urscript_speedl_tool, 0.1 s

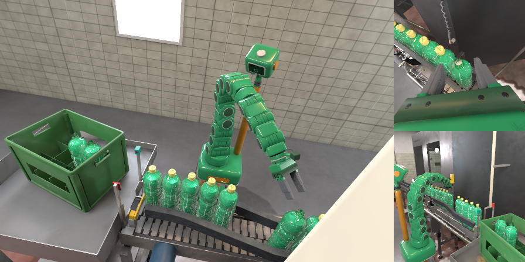R 427 599 471, 44 59 -68, -84 0 -54, 60. Camera 975, 6 60 80, 99 -10 0

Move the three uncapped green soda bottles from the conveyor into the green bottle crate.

speedl(in_tool([0.001, -0.013, 0.011, 0.00, 0.00, 0.00]), a=5)
rq_move(93)
